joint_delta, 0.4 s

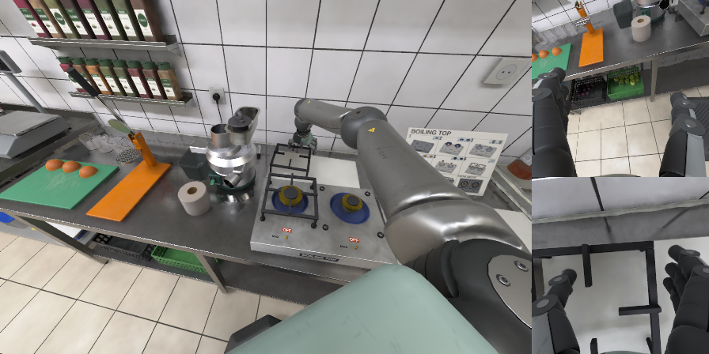R joints 92 32 -123 38 -54 2 -129, 764 -522 913, 35 -32 -88, -61 -79 5, 115, tips 0 -67 145, 23 66 147, 0 65 147, -23 66 147. L joints 104 143 -75 129 -64 45 134, 280 477 1160, 73 -46 -51, -65 -70 -30, 126, tips 0 76 145, 23 -74 147, 0 -74 147, -23 -74 147. Torso joints 743. Base. Head -24 45. Camera 128 -32 1472, 65 -28 -71, -40 -92 0

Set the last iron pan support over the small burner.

R471489499475523504501501t500500500i500500500 B500500500
